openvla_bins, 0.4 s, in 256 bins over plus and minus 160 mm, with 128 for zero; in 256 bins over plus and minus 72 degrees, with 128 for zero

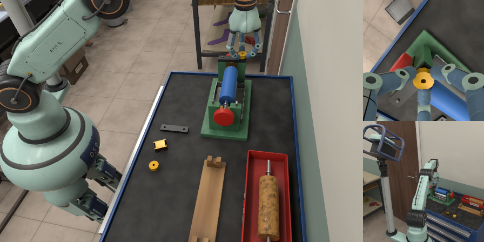R 195 -216 801, 13 66 74, -4 75 -67, 22, tips 0 -19 146, 17 9 146, -16 10 146. Base. Camera 1572, -12 -67 -74

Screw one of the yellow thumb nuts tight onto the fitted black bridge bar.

128 128 128 139 187 194 13 128 128 128 128 128 128 128 128 128 128 128 128
